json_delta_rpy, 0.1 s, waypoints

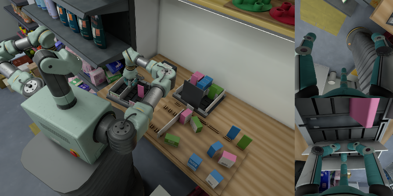R 499 72 68, -1 7 -100, -83 56 5, 23, tips 0 -19 146, 17 9 147, -18 10 147. L 272 401 205, 0 0 -100, 68 -74 0, 142, tips 0 82 147, 71 -41 147, -71 -41 147. Base. Camera -200 -450 929, 57 32 -75, 50 -87 1

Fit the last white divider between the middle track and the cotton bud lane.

{"right": {"position": {"x": 0.2, "y": 0.2, "z": 42.9}, "rotation": {"roll": -0.8, "pitch": 0.0, "yaw": 0.1}, "grip": 0.17, "thumb": {"thumb_x": 0.0, "thumb_y": -0.1, "thumb_z": 0.0}, "index": {"index_x": -0.3, "index_y": -0.1, "index_z": -0.2}, "middle": {"middle_x": -0.4, "middle_y": 0.2, "middle_z": 0.0}}, "left": {"position": {"x": 0.0, "y": 0.1, "z": 0.0}, "thumb": {"thumb_x": 0.0, "thumb_y": 0.1, "thumb_z": 0.0}}, "base": {"forward": -0.3, "left": 0.1, "turn_left": 0.0}}
